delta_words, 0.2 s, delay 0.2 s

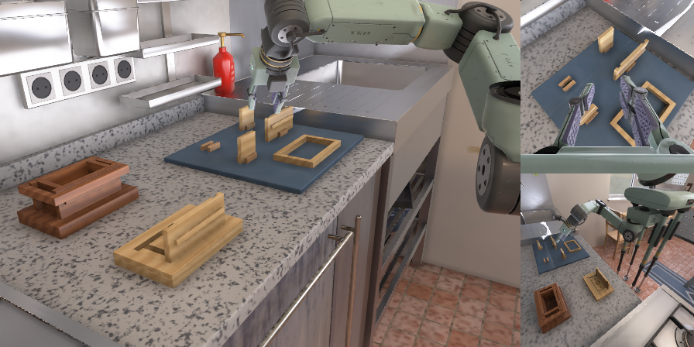R 6 245 949, -15 75 65, 98 1 22, 43. Base. Camera 375, -1 40 92, 100 1 0

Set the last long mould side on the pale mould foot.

R right 22 down 5 away 75 cw 28 B500500500
